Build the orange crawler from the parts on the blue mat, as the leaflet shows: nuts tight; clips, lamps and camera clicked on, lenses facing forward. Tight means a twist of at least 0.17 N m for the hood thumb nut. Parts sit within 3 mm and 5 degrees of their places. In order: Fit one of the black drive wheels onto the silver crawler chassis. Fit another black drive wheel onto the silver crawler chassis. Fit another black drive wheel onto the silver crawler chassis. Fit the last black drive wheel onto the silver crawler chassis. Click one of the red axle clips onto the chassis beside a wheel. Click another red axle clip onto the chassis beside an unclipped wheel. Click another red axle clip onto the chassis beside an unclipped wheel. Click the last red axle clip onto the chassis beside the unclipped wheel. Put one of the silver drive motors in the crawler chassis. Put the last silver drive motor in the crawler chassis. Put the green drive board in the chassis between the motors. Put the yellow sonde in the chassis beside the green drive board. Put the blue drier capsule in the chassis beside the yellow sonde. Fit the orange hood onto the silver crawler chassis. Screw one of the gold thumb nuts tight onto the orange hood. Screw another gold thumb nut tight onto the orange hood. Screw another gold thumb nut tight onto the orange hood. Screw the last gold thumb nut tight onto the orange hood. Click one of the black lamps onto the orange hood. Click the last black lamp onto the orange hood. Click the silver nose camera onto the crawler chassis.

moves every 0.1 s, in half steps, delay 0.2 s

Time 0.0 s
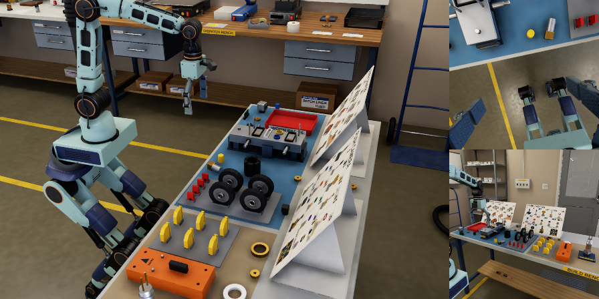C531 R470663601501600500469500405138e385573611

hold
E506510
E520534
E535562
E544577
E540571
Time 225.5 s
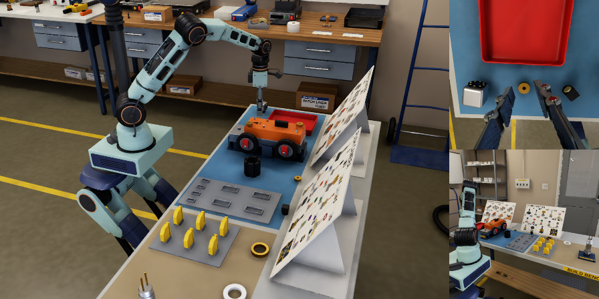C531 R532698664501600500493500400039e468596613

hold
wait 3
R500498500
R500498500500502500500
hold
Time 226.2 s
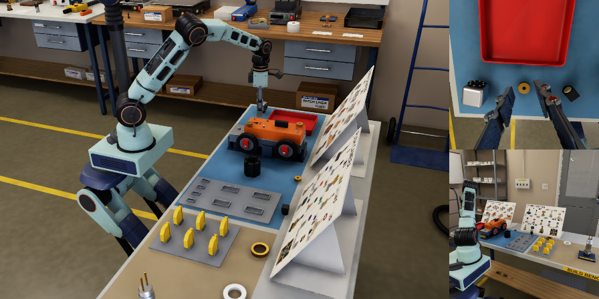C531 R532699664500600500494500400039e469596613

hold
R494518502
R487536505
R489542504
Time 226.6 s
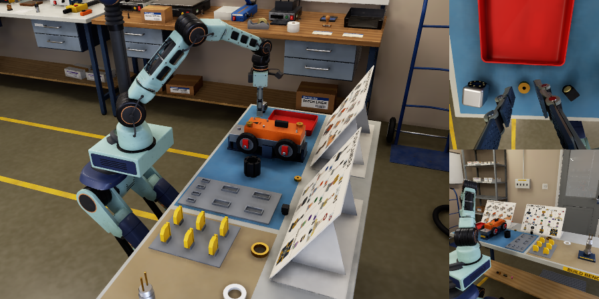C531 R532698664500600500493500400039e469596613

R496534501
R499522498
hold
hold
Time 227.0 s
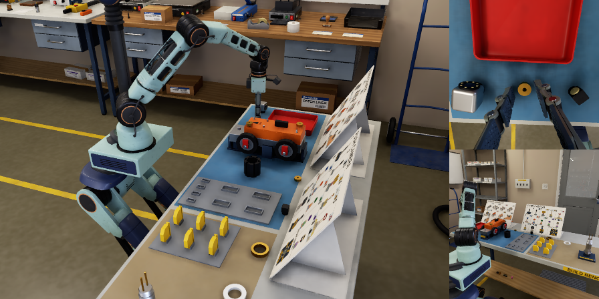C531 R530706665500600500493500400039e470597614

R500498500499500498461
hold
hold
hold
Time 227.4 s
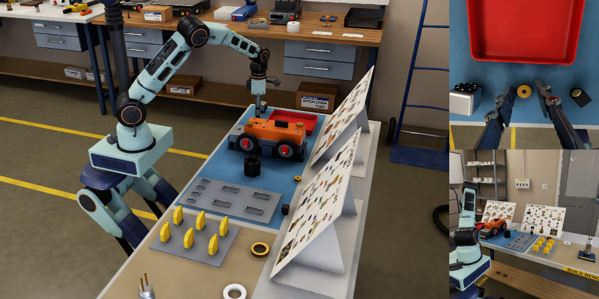C531 R530707665500600500493500400035e470597614

hold
hold
hold
hold
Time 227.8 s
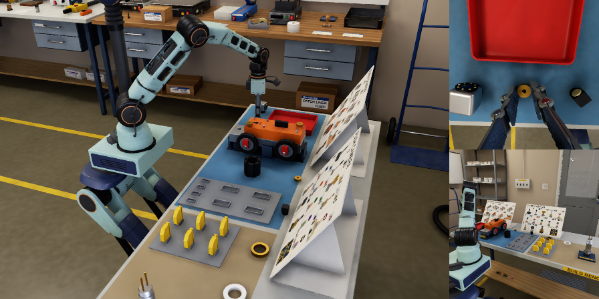C531 R530707665501600500493500400024e470597614

R500472494500490500500
R499448486500474500500
R494446470500444500500
R491464456501416502500
R490470448501402502500
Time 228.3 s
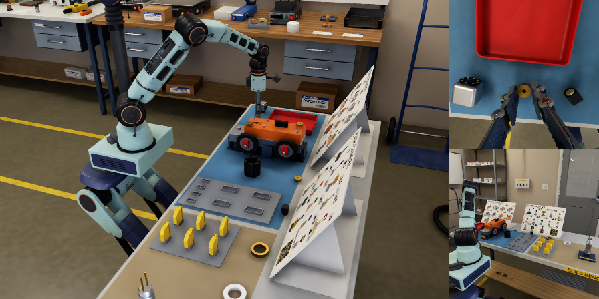C531 R530700663501600500507500400023e467594610

R492470447498400501500
R492468447498400501500
R490468448499400503500
R491464445499398503500e484488448
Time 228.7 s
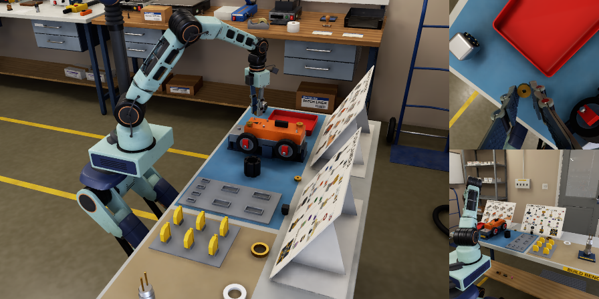C531 R529694653501600500565499424023e464590602

R490466448498400501500e482488449
R492464447498398501500
R490464448498400501500
R490464448498402501500
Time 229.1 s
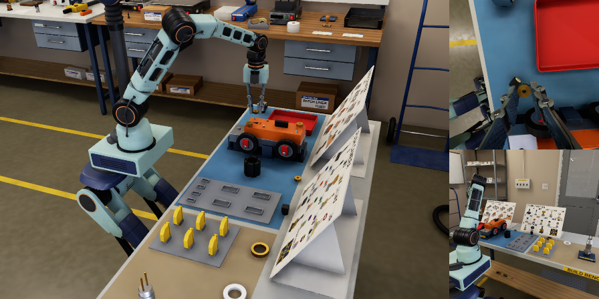C531 R527686642501600500599499490023e460587591

R490462448499400503500
R490464448499398503500
R492466447498400501500
R492472447498400501500e481502452
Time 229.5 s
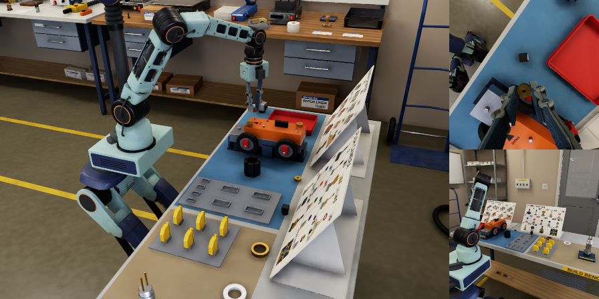C531 R525678630501600500579499561023e454585582

R490478448499400503500e487510445
R492490447499400503500
R493500449500406500500
R493510460500426500500e500522446
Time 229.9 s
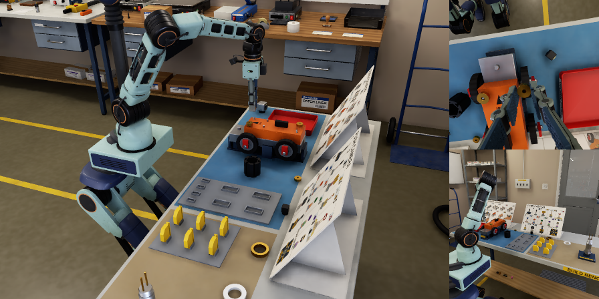C531 R523671617501600500506500600023e449586568

R496512474498448501500e513530447
R499508487498472501500e514524466
hold
hold
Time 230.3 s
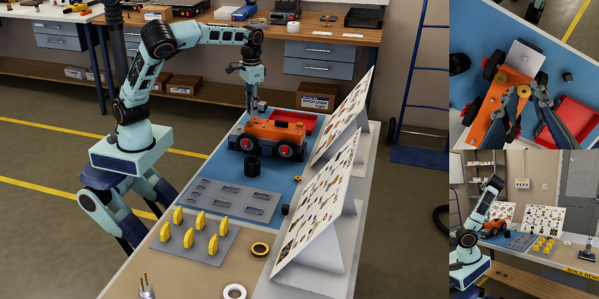C531 R521673610502600500460500592023e449590559

hold
R510508509501500502500
R517514517
R514520514
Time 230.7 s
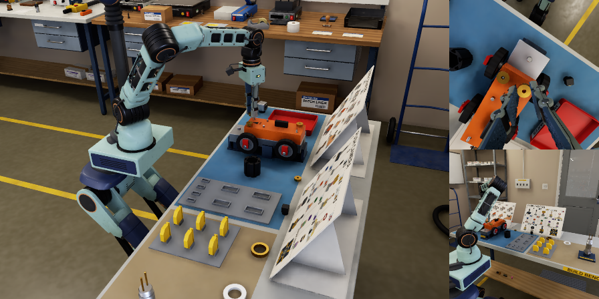C531 R521673610501600500456501590023e450591558

R503520503502508499500
R500514500502548499500
R500506500500590500500
R500506500500610500500
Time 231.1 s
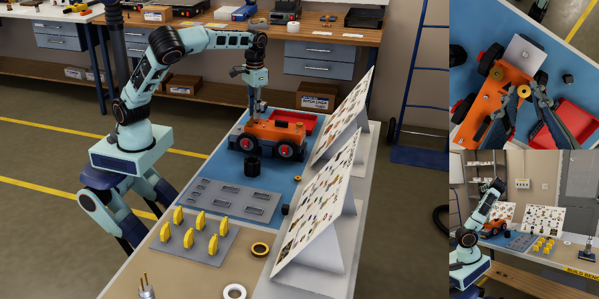C531 R524677612500600501462499592023e453592560

R499506503500614500500
R499506503500614500500
R499506503500612500500
R499506503501614502500
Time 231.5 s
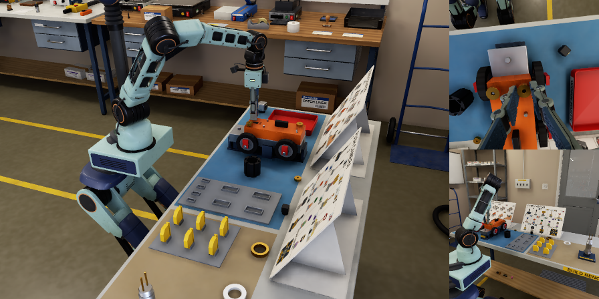C531 R524677612501600501541499591023e449585569

R500506504501616502500
R500506504500614500500
R500506504500616500500
R500506504501614502500
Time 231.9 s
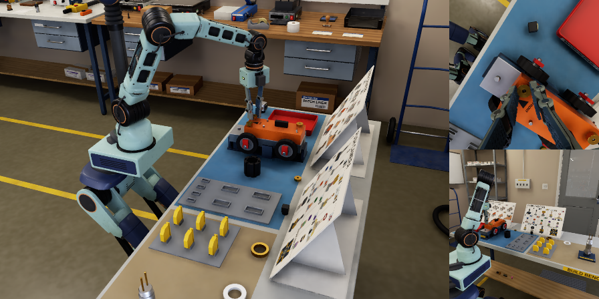C531 R524677612501600501595499530023e446582578

R500506504501612502500e497496519
R500506504500614500500
R500506504502614499500
R500506504503616501500
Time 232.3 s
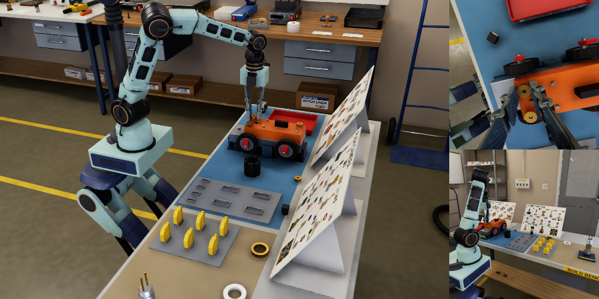C531 R524677612501600500586500448023e444580583

R500506504501614502500
R500506504501614502500
R500506504500616500500
R500506504500614500500
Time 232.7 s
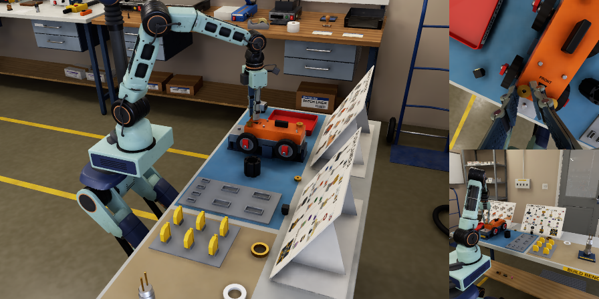C531 R524677612500600500528500404023e444579586

R500506504503616501500
R500506504503614501500
R500506504500614500500
R500506504500614500500
